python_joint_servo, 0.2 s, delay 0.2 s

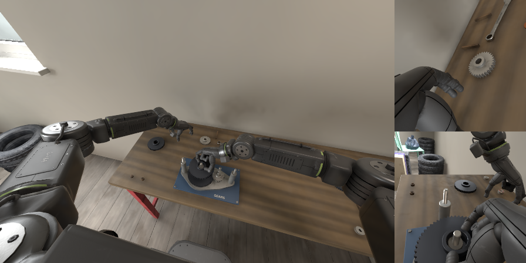R joints 74 29 -97 102 90 -34 22, 417 70 919, -42 30 -85, 59 81 -1, 20, tips 15 17 92, 14 61 92, 5 38 52, -8 36 47, -18 35 43. L joints 70 48 -89 84 78 -37 -2, 595 200 875, 0 0 -100, -78 62 0, 68, tips 12 1 104, 20 -79 105, 5 -79 105, -8 -34 55, -18 -32 50. Torso joints 755. Base. Camera 134 20 1426, 67 16 -72, 23 -97 0
right.servo_j([1.283, 0.513, -1.692, 1.779, 1.564, -0.590, 0.382])
right.gripper.move(0.020)
right.move_thumb(0.015, 0.017, 0.092)
right.move_index(0.014, 0.061, 0.092)
right.move_middle(0.005, 0.038, 0.052)
right.move_ring(-0.008, 0.036, 0.047)
right.move_little(-0.018, 0.035, 0.043)
left.servo_j([1.216, 0.832, -1.553, 1.461, 1.369, -0.653, -0.026])
left.gripper.move(0.068)
left.move_thumb(0.012, 0.001, 0.104)
left.move_index(0.020, -0.079, 0.105)
left.move_middle(0.005, -0.079, 0.105)
left.move_ring(-0.008, -0.034, 0.055)
left.move_little(-0.018, -0.032, 0.050)
torso.move(0.755)
base.move(0.000, 0.000, 0.000)

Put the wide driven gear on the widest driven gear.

right.servo_j([1.203, 0.492, -1.706, 1.707, 1.551, -0.549, 0.307])
right.gripper.move(0.005)
right.move_thumb(0.017, 0.042, 0.079)
right.move_index(0.019, 0.036, 0.077)
right.move_ring(-0.008, 0.035, 0.047)
right.move_little(-0.018, 0.034, 0.044)
left.move_thumb(0.013, 0.002, 0.104)
